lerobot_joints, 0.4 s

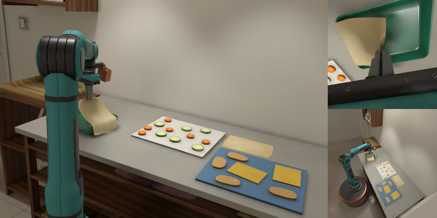R joints -29 -1 103 0 79 43, 565 281 146, 0 0 -100, 24 97 -1, 3. Camera -574 -574 600, 87 35 -33, 40 -92 7
{"j1.pos": -29.2, "j2.pos": -1.5, "j3.pos": 102.9, "j4.pos": -0.2, "j5.pos": 78.8, "j6.pos": 43.4, "grip.pos": 3}

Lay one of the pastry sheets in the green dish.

{"j1.pos": -33.4, "j2.pos": 3.7, "j3.pos": 104.6, "j4.pos": 0.1, "j5.pos": 71.7, "j6.pos": 47.5, "grip.pos": 3}
